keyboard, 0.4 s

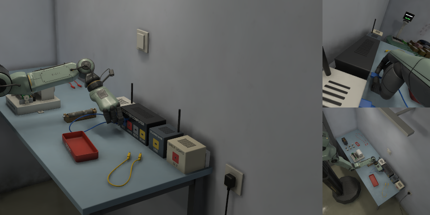R -151 712 1635, 29 95 8, 47 -7 -88, 1, tips 21 41 129, 24 69 132, 8 54 76, -14 51 68. Base. Camera 747, 1 36 93, 100 -4 0

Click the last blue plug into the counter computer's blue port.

> d5 r1 w6 e3 x1 index 0 -1 -1 ring 0 1 -1
